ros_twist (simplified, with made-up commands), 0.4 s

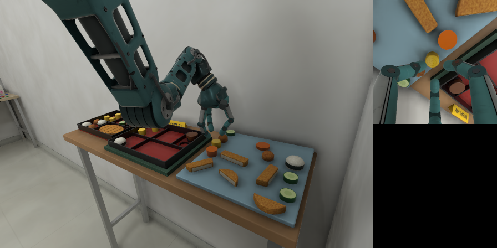R 488 54 67, 0 1 -100, -32 95 1, 37, tips 0 -27 152, 23 13 152, -23 13 152. Base. Camera -25 -260 345, 71 60 -38, 61 -78 -9

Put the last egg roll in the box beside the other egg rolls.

twist: {linear: {x: 0.000, y: -0.014, z: -0.019}, angular: {x: -0.02, y: 0.02, z: -0.07}}
gripper: {position: 0.037}
thumb: {thumb_x: 0.000, thumb_y: 0.000, thumb_z: 0.000}
index: {index_x: 0.000, index_y: 0.000, index_z: 0.000}
middle: {middle_x: 0.000, middle_y: 0.000, middle_z: 0.000}
cmd_vel: {linear: {x: 0.000, y: 0.000}, angular: {z: 0.000}}
